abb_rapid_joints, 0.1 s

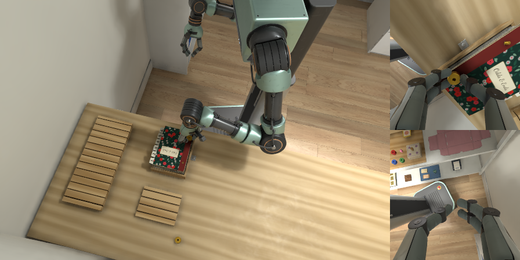R joints -30 0 138 23 -100 31, 276 -149 83, 12 38 -92, 91 -42 -6, 8, tips 0 -13 146, 12 12 146, -12 12 147. L joints -17 26 131 26 -110 -128, 310 298 84, 0 0 -100, 83 56 0, 14, tips 0 17 145, 12 -14 146, -12 -15 147. Torso joints 772. Base. Camera 380 802 1245, -8 -42 -90, -100 7 5
T_ROB_R: MoveAbsJ [-29.5,0.5,137.8,23.1,-99.9,31.4], vmax, fine, tool0;
T_ROB_R: g_MoveTo 7.8;
T_ROB_R: Set_thumb [0.0,-13.1,145.5];
T_ROB_R: Set_index [11.5,11.5,146.1];
T_ROB_R: Set_middle [-11.5,12.1,146.6];
T_ROB_L: MoveAbsJ [-17.2,25.9,130.9,26.3,-109.6,-128.2], vmax, fine, tool0;
T_ROB_L: g_MoveTo 14.1;
T_ROB_L: Set_thumb [0.0,16.6,144.9];
T_ROB_L: Set_index [11.5,-14.4,146.2];
T_ROB_L: Set_middle [-11.5,-14.9,146.5];
Set_torso [772.2];
Set_base [0.0,0.0,0.0];

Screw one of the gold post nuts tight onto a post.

T_ROB_R: g_MoveTo 7.9;
T_ROB_R: Set_thumb [0.0,-12.6,145.1];
T_ROB_R: Set_index [11.5,11.6,146.1];
T_ROB_R: Set_middle [-11.5,12.2,146.6];
T_ROB_L: MoveAbsJ [-17.0,25.8,130.8,26.4,-109.7,-156.2], vmax, fine, tool0;
T_ROB_L: g_MoveTo 0.0;
T_ROB_L: Set_thumb [0.0,6.4,140.7];
T_ROB_L: Set_index [11.5,-5.5,143.4];
T_ROB_L: Set_middle [-11.5,-6.3,143.5];
Set_base [0.0,-0.1,0.0];
